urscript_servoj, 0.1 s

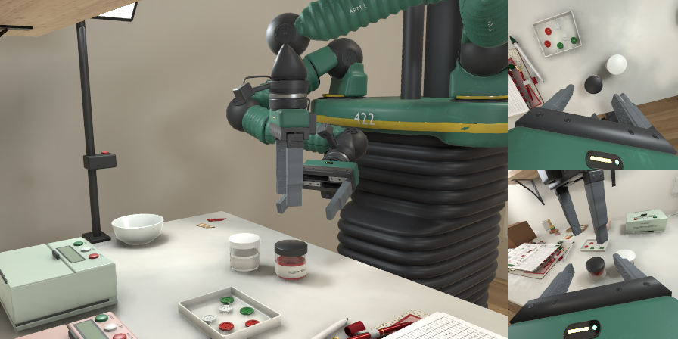R joints 27 113 59 128 163 86 -83, 479 85 109, 88 33 -35, 35 -94 0, 88. L joints 30 66 67 90 -65 69 -161, 544 109 153, 1 0 -100, -52 -85 0, 86. Torso joints 650. Camera 1106 721 341, -61 -77 -17, -78 63 -2
servoj([0.4760, 1.9704, 1.0377, 2.2328, 2.8445, 1.5064, -1.4521]) # right
rq_move(50) # right
servoj([0.5288, 1.1597, 1.1752, 1.5714, -1.1343, 1.2032, -2.8144]) # left
rq_move(56) # left
set_torso([0.650])

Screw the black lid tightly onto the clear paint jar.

servoj([0.5118, 2.0080, 1.0647, 2.2995, 2.8336, 1.5457, -1.5288]) # right
servoj([0.5330, 1.1380, 1.1971, 1.5595, -1.1076, 1.2363, -2.8283]) # left
